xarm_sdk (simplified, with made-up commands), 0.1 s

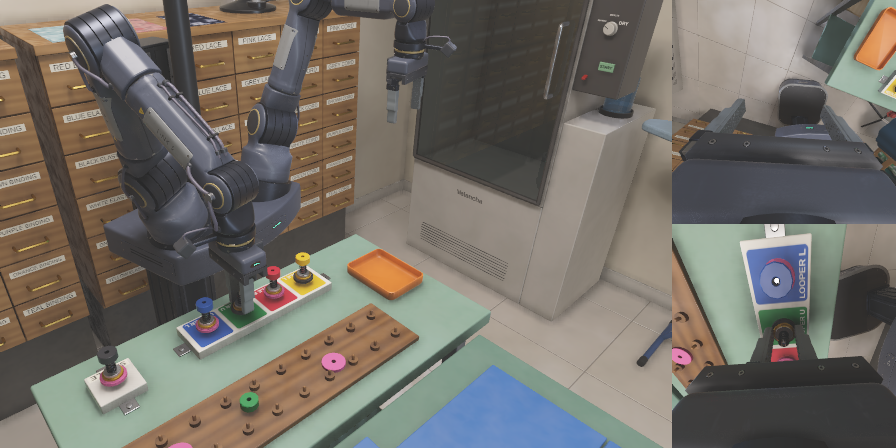R 401 -314 44, 0 0 -100, -97 26 0, 30. L 442 213 259, 0 0 -100, 0 -100 0, 110. Base. Camera 928 -832 624, -46 73 -50, 84 54 1
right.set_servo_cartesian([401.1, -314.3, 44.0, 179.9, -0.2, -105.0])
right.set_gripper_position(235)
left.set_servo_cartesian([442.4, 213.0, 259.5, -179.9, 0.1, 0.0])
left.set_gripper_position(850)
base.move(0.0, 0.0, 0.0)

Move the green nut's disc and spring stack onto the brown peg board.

right.set_servo_cartesian([400.9, -314.1, 43.4, 180.0, -0.1, -105.0])
right.set_gripper_position(155)
left.set_servo_cartesian([442.7, 212.9, 259.3, -179.9, 0.1, 0.0])
